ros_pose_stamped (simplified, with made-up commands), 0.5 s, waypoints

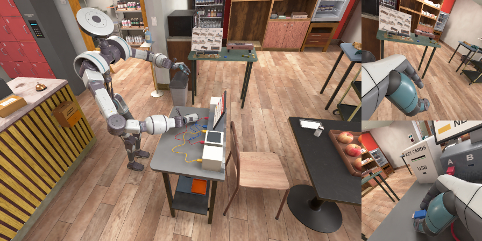R 738 -53 16, -17 81 -57, 98 21 1, 16, tips 23 32 153, 23 84 155, 9 54 92. L 615 420 195, 74 -6 -67, -9 -100 0, 17, tips 21 -32 153, 23 -84 155, 9 -54 92. Base. Camera 970 -1266 1023, -21 73 -65, 97 22 -6
right_pose: {position: {x: 0.7384, y: -0.0532, z: 0.0159}, orientation: {x: -0.554, y: -0.690, z: -0.297, w: 0.360}}
right_gripper: {position: 0.0165}
right_thumb: {thumb_x: 0.0229, thumb_y: 0.0320, thumb_z: 0.1530}
right_index: {index_x: 0.0227, index_y: 0.0835, index_z: 0.1548}
right_middle: {middle_x: 0.0089, middle_y: 0.0542, middle_z: 0.0924}
left_pose: {position: {x: 0.6146, y: 0.4203, z: 0.1951}, orientation: {x: 0.913, y: -0.040, z: 0.407, w: 0.017}}
left_gripper: {position: 0.0165}
left_thumb: {thumb_x: 0.0214, thumb_y: -0.0319, thumb_z: 0.1528}
left_index: {index_x: 0.0226, index_y: -0.0839, index_z: 0.1552}
left_middle: {middle_x: 0.0089, middle_y: -0.0538, middle_z: 0.0922}
base: {forward: 0.0000, left: 0.0000, turn_left: 0.000}

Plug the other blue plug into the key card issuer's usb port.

right_pose: {position: {x: 0.7434, y: -0.0572, z: 0.0143}, orientation: {x: -0.492, y: -0.734, z: -0.264, w: 0.385}}
right_gripper: {position: 0.0000}
right_thumb: {thumb_x: 0.0228, thumb_y: 0.0454, thumb_z: 0.1508}
right_index: {index_x: 0.0250, index_y: 0.0699, index_z: 0.1518}
right_middle: {middle_x: 0.0089, middle_y: 0.0543, middle_z: 0.0853}
left_pose: {position: {x: 0.6157, y: 0.4208, z: 0.1955}, orientation: {x: 0.913, y: -0.040, z: 0.407, w: 0.017}}
left_gripper: {position: 0.0162}
left_thumb: {thumb_x: 0.0215, thumb_y: -0.0317, thumb_z: 0.1529}
left_index: {index_x: 0.0225, index_y: -0.0838, index_z: 0.1551}
base: {forward: -0.0001, left: -0.0002, turn_left: -0.001}
